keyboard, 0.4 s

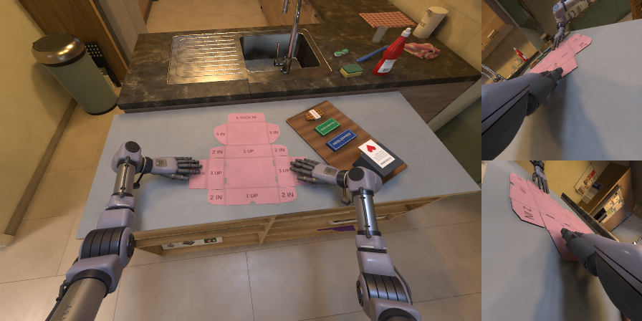R 293 747 356, -19 97 14, -78 -23 58, 31, tips 55 104 74, 30 144 96, 5 156 98, -20 146 96, -44 120 89. L -265 747 376, 22 97 6, -95 23 -21, 32, tips 56 -104 74, 30 -145 95, 5 -156 98, -20 -146 96, -44 -119 89. Base. Head 0 58. Camera 1550, 0 85 53, 100 0 0

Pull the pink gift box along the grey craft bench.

R> a4 f1 s12 x2 index 0 2 -2 middle 0 -2 2 L> a5 f2 s16 x4 index 0 1 -1 middle 0 2 2 ring 0 1 0
